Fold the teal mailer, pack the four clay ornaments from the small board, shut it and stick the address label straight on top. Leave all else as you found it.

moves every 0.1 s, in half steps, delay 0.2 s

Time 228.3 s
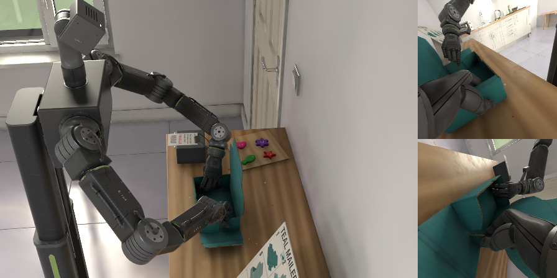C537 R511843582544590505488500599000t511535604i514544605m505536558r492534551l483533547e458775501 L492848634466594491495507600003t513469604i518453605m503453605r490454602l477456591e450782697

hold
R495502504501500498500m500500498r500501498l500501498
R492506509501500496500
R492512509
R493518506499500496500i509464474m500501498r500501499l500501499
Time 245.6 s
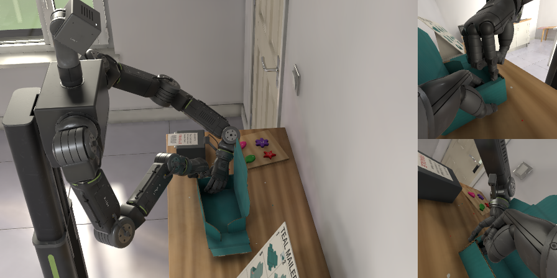C537 R490835631520597516576474560000t517537567i514541605m505536562r491533555l481533550e430811545 L496848632453588490493508599017t513477605i518448605m503448605r489447603l476447591e459780687

Ri500499500
hold
Lt499499500
Ri500498499
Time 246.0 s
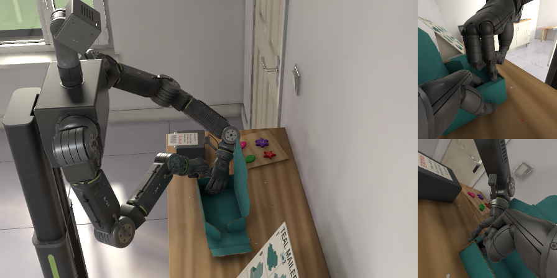C537 R491835631520597516576474560000t517537567i514541605m505536562r491533555l481533550e430811545 L496848632453588490493508599016t513475605i518447605m503447605r490447602l476445591e459780687

hold
R508532498 L495524504
R508536498i500497499
L495522504499500517500
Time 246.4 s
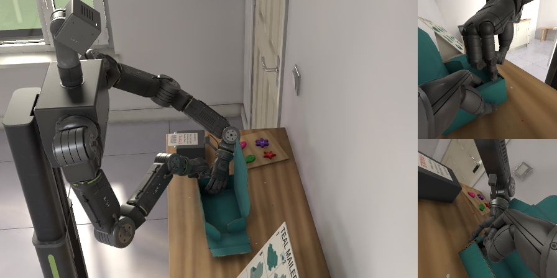C537 R491834631521597516576474560000t517537567i514541605m505536562r491533555l481533550e430811545 L496848632453588490493508599016t512475605i518447605m503447605r490447602l476445591e459780687

Ri500497499
Ri500498499
hold
hold
L499514504499498513500t500493500i500505500m500505500r500504500l501504501
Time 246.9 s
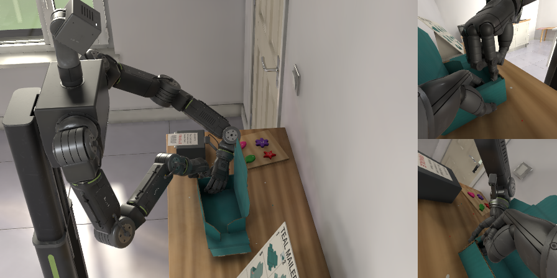C537 R491835631521596516576474559000t517537567i514540604m505536562r491533555l481533550e430811545 L496847632452587490494508599016t512475605i518447605m503447605r490447602l476445591e459780687

Ri500497499 L502504506498500509500
L504498505498500507500t500498499i500505500m500505500r500504500l501505500
Ri500497499 L506494505i500506500m500505500r500504500l501506500
Ri499500500 L505494503497498505500i500501500m500505500r500504500l501506500
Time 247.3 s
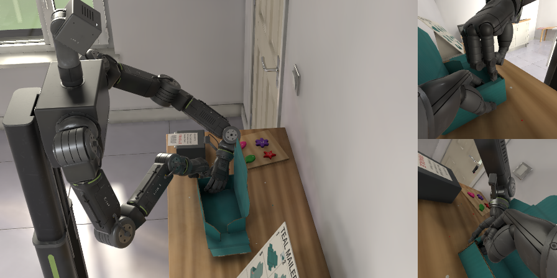C537 R491835632521596516576474559000t517537567i515539604m505536562r491533555l481533550e430811545 L496847633452587491494507600009t512472606i518451605m503451605r490450602l476449592e459779688

Ri500501500 L505496503t500498500i500502499m500501500r500505500l501506500
Lt502484495i499510496m501504497r500506500
Lt504471487i499517492m501507495
Ri500499500 Lt506463478i499522489m501510494r501506497
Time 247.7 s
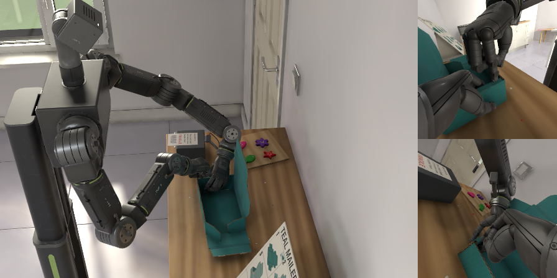C537 R491835632520597516576474560000t517537567i515538604m505536562r491533555l481533550e430811545 L496846633451587490494508599008t512473604i518451606m503453606r490454602l477455592e459779688

Lt505465479r501507496l501503499
Ri500501500
Lm500510495
Ri499503501
Ri499502501
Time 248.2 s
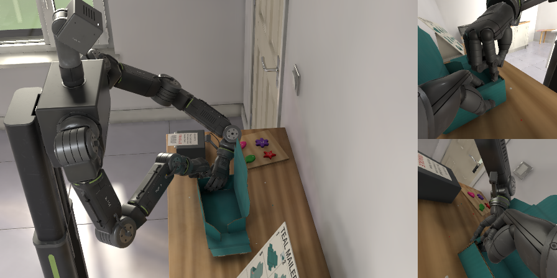C537 R491834632520597516576474560000t517537567i515538604m505536562r491533555l481533550e430811545 L496846633451587489494509599003t513469604i517453605m504454605r489455602l477457592e459779688

L504500501
Ri499503501
Ri499505501
hold
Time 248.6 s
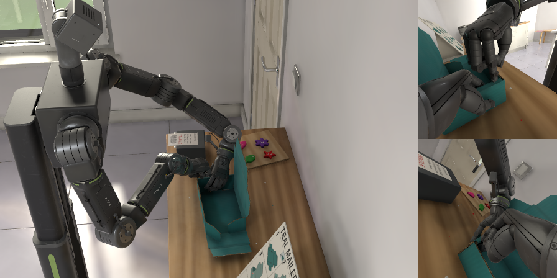C537 R491835632520597516576474560000t517537567i515538604m505536562r491533555l481533550e430811545 L496846633451586489494509599003t512469604i517453605m502454605r489455602l476457592e459779688

R505536496 L502506501
R507534496i499507502 L503512503m502509496
L501518504
L499520504
Ri498508502 L499522504
Ri499506502
